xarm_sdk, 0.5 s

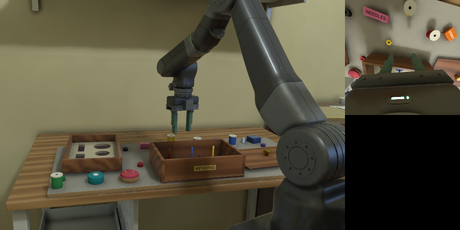R 640 -59 112, -1 0 -100, 0 -100 0, 50. Base. Camera -307 580 421, 82 -52 -22, -53 -85 4
arm.set_servo_cartesian([639.8, -59.4, 111.6, -179.8, 0.5, 0.0])
arm.set_gripper_position(386)
base.move(0.0, 0.0, 0.0)

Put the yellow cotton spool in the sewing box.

arm.set_servo_cartesian([743.2, -85.5, 88.4, -179.9, 0.2, 0.0])
base.move(0.1, 0.1, 0.0)
